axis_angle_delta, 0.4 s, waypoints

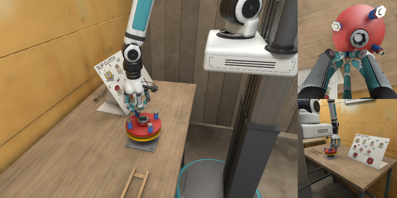R 430 214 130, 0 0 -100, 94 35 0, 24, tips 0 -20 147, 20 -7 147, 11 16 146, -12 16 147, -19 -6 147. Base. Camera 146 864 591, 28 -81 -51, -95 -30 -4

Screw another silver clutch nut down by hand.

position: 0.1 0.1 0.0; rotation: 0.00 0.00 1.00 48.2; gripper: 2.5; thumb: 0.0 0.0 0.0; index: 0.0 0.0 0.0; middle: -0.1 0.0 0.0; ring: 0.0 0.0 0.0; little: 0.0 0.0 0.0
base: 0.0 0.0 0.0
